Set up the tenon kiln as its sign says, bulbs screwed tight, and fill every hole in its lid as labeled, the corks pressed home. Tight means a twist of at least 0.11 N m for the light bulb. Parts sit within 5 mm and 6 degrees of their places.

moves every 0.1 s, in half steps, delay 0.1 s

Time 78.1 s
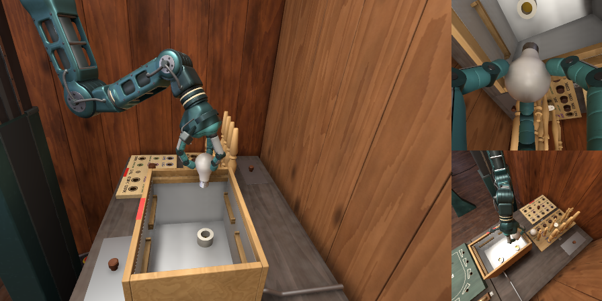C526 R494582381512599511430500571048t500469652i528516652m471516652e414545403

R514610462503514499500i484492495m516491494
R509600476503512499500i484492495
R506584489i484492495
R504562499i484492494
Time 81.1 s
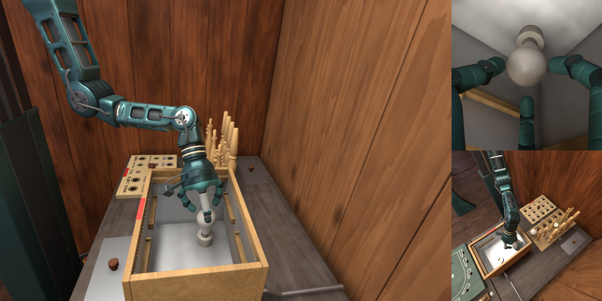C526 R495607376518598505475500597057t500463652i532518652m468518652e415545404

Rm499501501
hold
R502500501499498502500t500502500i498499500m502499500
R500500500499488502500t500507500i493496500m507496500
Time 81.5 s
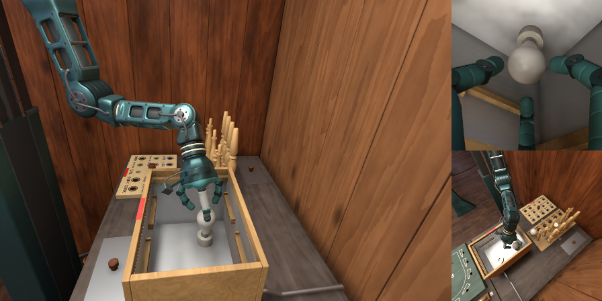C526 R495607375518598505475499597059t500462652i533519652m467519653e416545404

R501500498498476499500t500511501i490494501m510494500
R501500498498462499500t500511500i490494500m510494500
R501500498496454501500t500504499i495497498m506497498
R501500498494450498500t500516493i480489490m520488490
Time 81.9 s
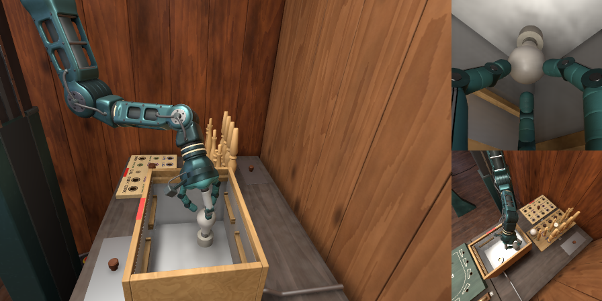C526 R495607375516598507454501589036t500474652i523513652m477513652e414545403

R501500498494450498500t500501500i499500500m501499500
R501500498496448499500t500511496i487492494m513492494
R501500498496450499500t500494504i507504505m492504505
R503504499497458497500t500504499i494497498m505497498
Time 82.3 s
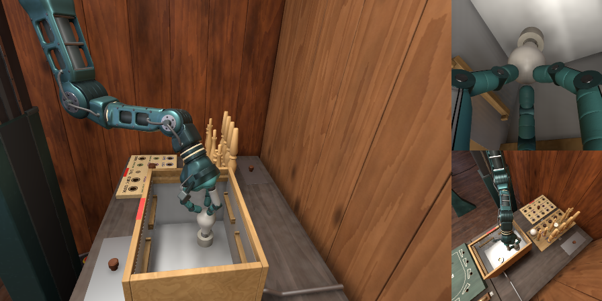C526 R495607375513599510424504565013t500483649i512507648m488507648e412546402

R503508499499470497500t500494503i509505504m491505504
R502512501500484500500
R502514501500498500500t500495502i507504503
R499510502503524503500
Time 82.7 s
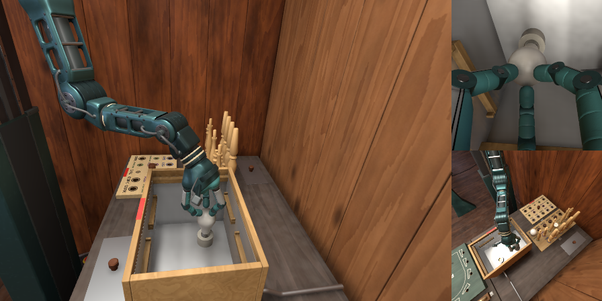C526 R495609375512599511414505550027t500478652i519511651m481511651e412546402

R499506502506550507500
R499504502509574510500m500500501
R499504502511590510500
R500504500512602513500
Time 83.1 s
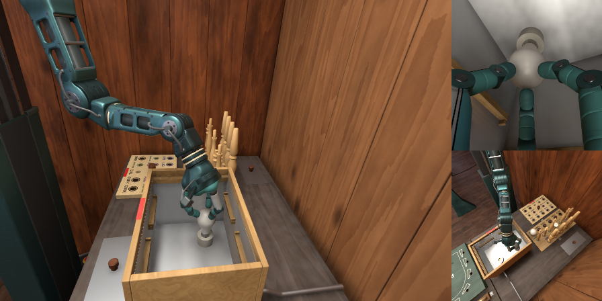C526 R495609375512599511442498581031t500477652i521512652m479512652e416545402

R500504500514610514500
R500504500514614514500t500499501
R502504501514612514500
R502502501513612516500m501500499
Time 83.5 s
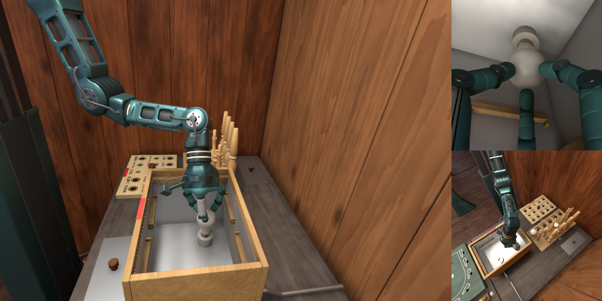C526 R495610375513598511519486597032t500476653i522512653m479512653e429540400

R502502501516612514500
R500502500516612514500i498499500
R500502500516612514500
R500502500516614514500
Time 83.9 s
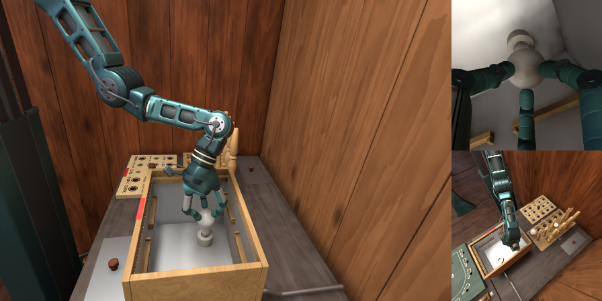C526 R496610375513599511586483549032t500476653i522512653m480512652e443531394

R500502500516614514500t500501499i498499499
R500502500516612514500t500502499i498499499m500500501
R500502500517612513500i498499499
R500502500515612512500m499500501
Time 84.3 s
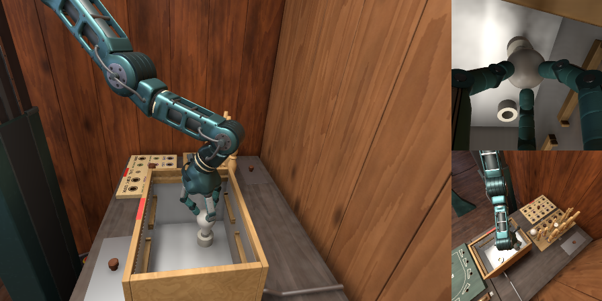C526 R496610375512599510594492467031t500475653i521512653m480511652e449524385

R500502500515614512500t500503499i498499500m500500501
R500502500516614510500
R500502500516612510500
R501502498516614510500t500503499
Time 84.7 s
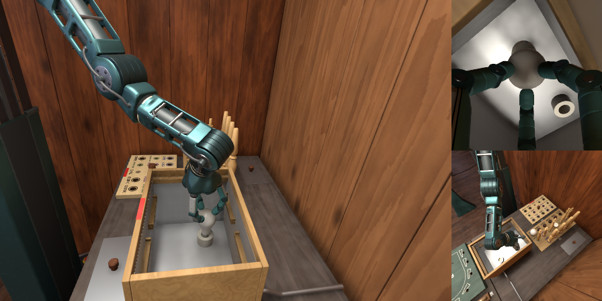C526 R495610375512599510538505408031t500476653i520512653m479512653e440530383

R501504498516614510500t500503499
R500504500516614510500
R500504500515614512500
R498504499515612512500m501499499
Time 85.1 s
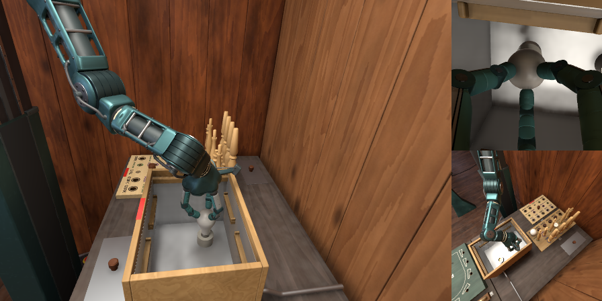C526 R496610375512599511456515411029t500478652i519511652m479512653e426539389

R497506501513614511500t500501500i501500500
R499506502513610511500
R499504502512604509500t500500501i502501500
R500504500510592508500i502501501m501499499
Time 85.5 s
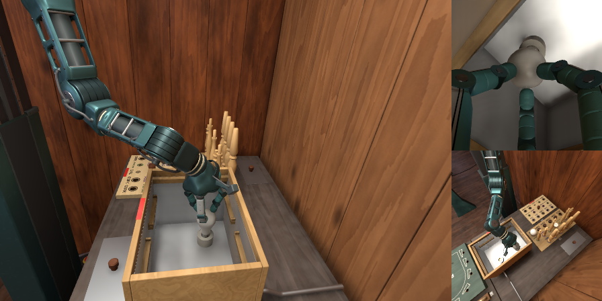C526 R495610375511599512404514474029t500478652i519511652m479512653e415544397

R502504501508578507500
R503504499505554504500t500499500
R501504498501526503500m500500501
hold
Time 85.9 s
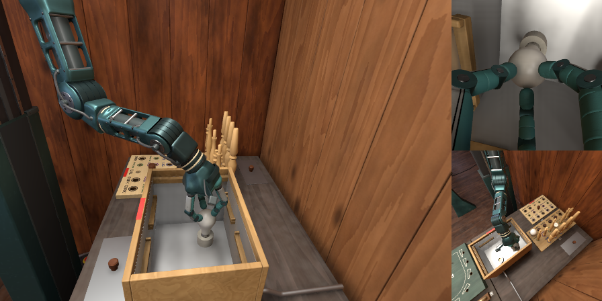C526 R496610375513599511403510523030t500477653i521512652m480511652e412545400

R500502500t500499500
Rm499500500
R500498500
R498490499
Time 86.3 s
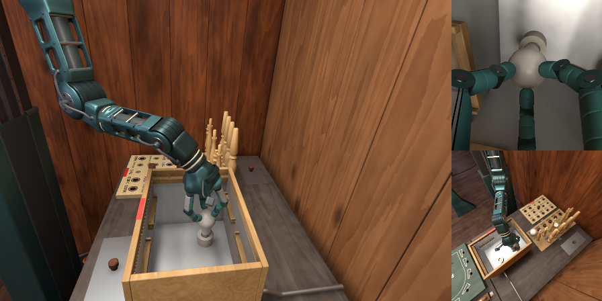C526 R496610375512599511403509524031t500476652i521512653m480512652e412545400

R497486497499488497500
R499490497495464496500
R498498499492440493500
R501500498490420492500
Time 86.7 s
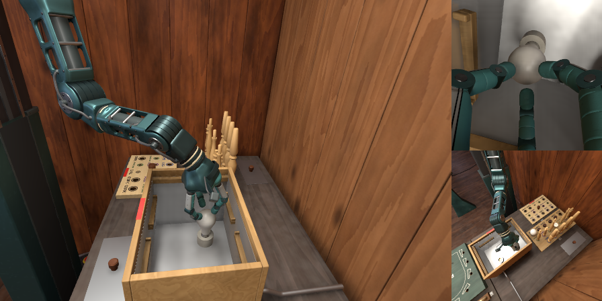C526 R495608375512599511401512499031t500476652i521512653m479512653e412545399

R501500498489406490500
R503500499488396487500
R503500499486392486500
R503498497486390486500
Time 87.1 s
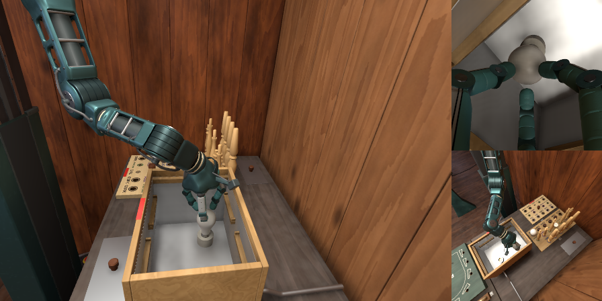C526 R495608375512599510429516431031t500476652i521512653m479512653e421542392

R501498498487388489500
R500500500487388489500
R500500500487388489500
R500500500485390488500
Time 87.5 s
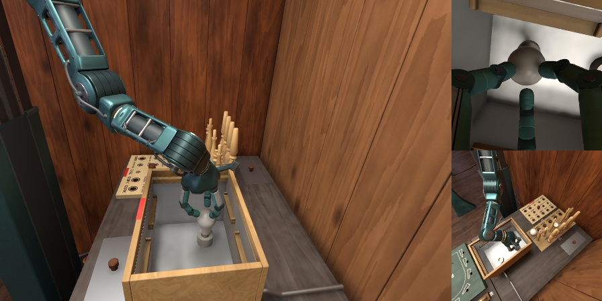C526 R495608375513599511506510401031t500476652i521512653m479512653e435533384

R502498501485390488500
R501498503487390489500
R502498501487390489500
R500500500485390488500
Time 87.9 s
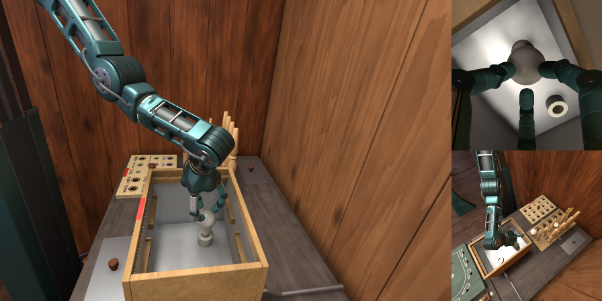C526 R495608375513599511578497437031t500476652i521512653m479512653e446526384

R499500502485388488500
R499500502485388488500
R499500502485390488500
R500500500485390488500
